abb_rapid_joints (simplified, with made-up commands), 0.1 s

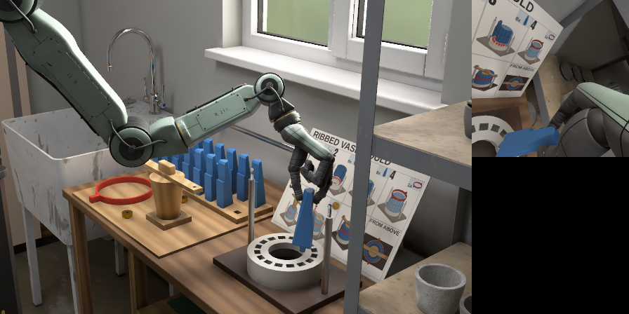R joints 46 28 88 -28 -89 10, 448 -516 228, -34 -7 -94, 35 -93 -6, 8, tips 20 38 148, 21 78 150, 8 54 76, -14 51 67. Torso joints 738. Camera -701 -1155 814, 75 56 -35, 59 -80 0
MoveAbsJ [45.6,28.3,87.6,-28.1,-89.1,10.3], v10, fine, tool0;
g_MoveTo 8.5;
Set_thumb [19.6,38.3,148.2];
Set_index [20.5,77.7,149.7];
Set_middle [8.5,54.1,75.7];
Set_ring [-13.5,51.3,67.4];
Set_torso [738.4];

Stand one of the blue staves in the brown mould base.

MoveAbsJ [45.1,31.9,81.0,-33.6,-92.2,22.0], v300, fine, tool0;
g_MoveTo 0.0;
Set_thumb [21.4,56.4,142.0];
Set_index [23.4,59.3,143.9];
Set_middle [8.5,53.3,76.3];
Set_ring [-13.5,50.5,67.9];
